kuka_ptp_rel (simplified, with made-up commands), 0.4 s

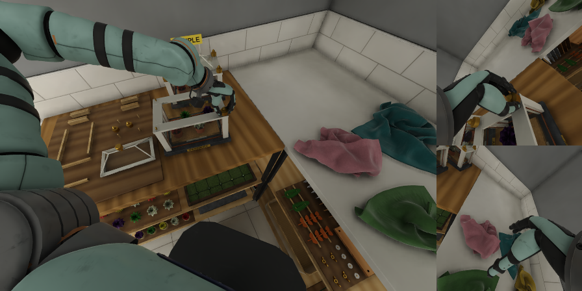R joints -32 113 66 121 120 -78 58, 427 -300 287, 0 0 -100, 98 20 0, 81, tips 13 -10 103, 18 89 104, 3 90 105. L joints 116 77 -107 121 94 -40 42, 491 150 153, 1 0 -100, -74 67 -1, 16, tips 13 -25 104, 21 -52 105, 5 -54 105. Torso joints 204. Base. Head 20 47. Camera 155 27 492, 50 23 -83, 34 -94 -6

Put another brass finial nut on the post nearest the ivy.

R: PTP_REL {A1 -0.12, A2 -0.15, A3 -0.12, A4 0.19, A5 -0.22, A6 0.20, A7 -0.03}
L: PTP_REL {A1 -12.53, A2 -0.18, A3 14.43, A4 -8.04, A5 27.79, A6 -6.50, A7 -43.71}
L: GRIP(20.8)
L: SET_thumb({thumb_x -0.7, thumb_y 22.1, thumb_z 6.0})
L: SET_index({index_x 2.1, index_y -12.1, index_z 3.1})
L: SET_middle({middle_x -0.2, middle_y -10.5, middle_z 3.2})
SET_torso({t1 1.1})
